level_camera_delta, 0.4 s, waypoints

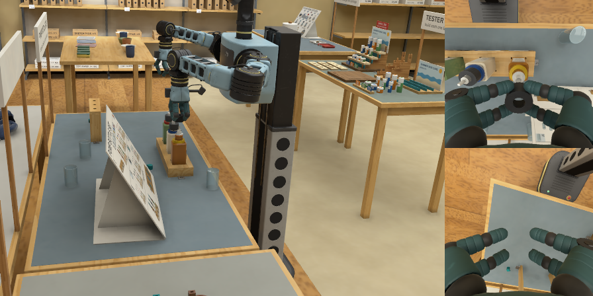R -238 529 2290, 0 100 0, 50 0 -86, 28, tips 19 -22 109, 19 22 109, -19 22 109, -19 -22 109. L -125 544 1670, 0 100 0, 25 0 -97, 11, tips 19 14 108, 19 -14 108, -19 -13 107, -19 14 108. Base. Camera 728, 2 35 94, 100 -5 0

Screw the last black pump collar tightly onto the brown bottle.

R500500500500500500501t500500500i500500500m500500500r500500500 L502529501500500499489t500495497i500509494m500508494r500491494 B500500500
